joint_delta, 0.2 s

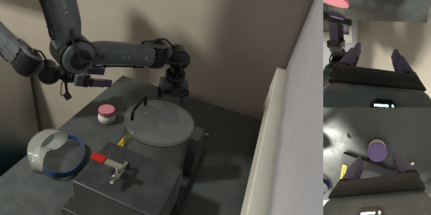R joints 5 -4 -3 79 28 -83 87, 447 -236 91, 0 0 -100, 93 -36 0, 81. L joints -28 0 -46 79 40 23 3, 289 -7 135, 96 -14 -24, 15 99 0, 85. Torso joints 761. Base. Camera -136 -922 714, 51 64 -57, 83 -55 12

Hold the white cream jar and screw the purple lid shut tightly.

R493535455578531420509500 B500500500
